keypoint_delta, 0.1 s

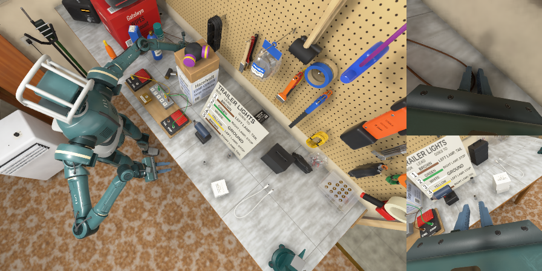R -176 999 172, 79 57 22, 26 2 -97, 22. L -107 1259 1197, 20 61 77, 97 0 -25, 14. Base. Camera 1274, 0 95 32, 100 0 0

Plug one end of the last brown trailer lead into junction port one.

R500499500 L499500502485502503512502496 B500500500
